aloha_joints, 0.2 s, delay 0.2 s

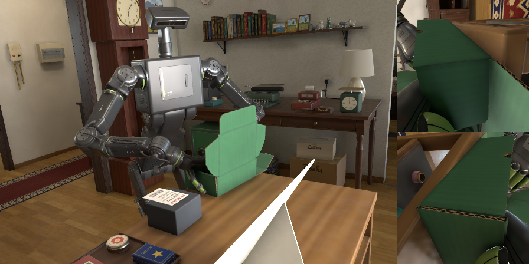R joints 29 44 -45 99 75 -39 -93, 514 -139 20, 72 12 -69, -20 98 -4, 22, tips 10 10 124, 20 47 121, 6 48 119, -14 47 115, -25 51 105. L joints 24 37 -56 114 13 -38 -33, 470 62 25, 78 6 -62, -8 100 -1, 0, tips 16 -40 123, 21 -52 125, 5 -50 124, -13 -47 121, -27 -48 109. Torso joints 420. Base. Camera 1386 -717 490, -82 52 -25, 55 83 -7
[0.412, 0.654, -0.976, 1.994, 0.229, -0.671, -0.572, 0.00, 0.016, -0.040, 0.123, 0.021, -0.052, 0.125, 0.005, -0.050, 0.124, -0.013, -0.047, 0.121, -0.027, -0.048, 0.109, 0.500, 0.770, -0.792, 1.728, 1.310, -0.686, -1.619, 0.23, 0.010, 0.010, 0.124, 0.020, 0.047, 0.121, 0.006, 0.048, 0.119, -0.014, 0.047, 0.115, -0.025, 0.051, 0.105, 0.420, 0.000, 0.000, 0.000]

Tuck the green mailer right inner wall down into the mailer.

[0.388, 0.651, -0.975, 1.969, 0.195, -0.636, -0.574, 0.00, 0.020, -0.070, 0.106, 0.019, -0.032, 0.115, 0.005, -0.044, 0.120, -0.011, -0.042, 0.119, -0.027, -0.047, 0.109, 0.466, 0.758, -0.798, 1.691, 1.324, -0.633, -1.691, 0.20, 0.010, 0.011, 0.124, 0.019, 0.044, 0.120, 0.006, 0.046, 0.118, -0.012, 0.044, 0.114, -0.025, 0.051, 0.105, 0.419, 0.000, 0.000, 0.000]
